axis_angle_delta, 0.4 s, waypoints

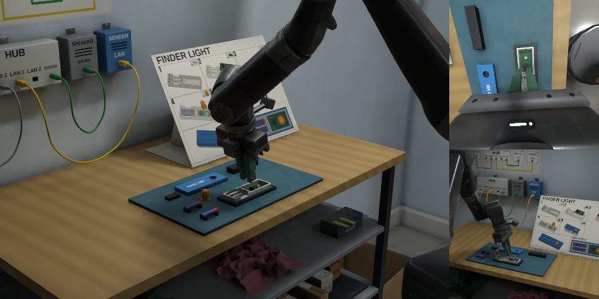R 609 166 54, 15 -25 -96, -95 -30 -7, 10. Camera -533 878 602, 82 -47 -34, -50 -87 0

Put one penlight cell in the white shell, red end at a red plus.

position: -2.6 14.0 -0.1; rotation: 0.88 -0.46 0.15 23.4
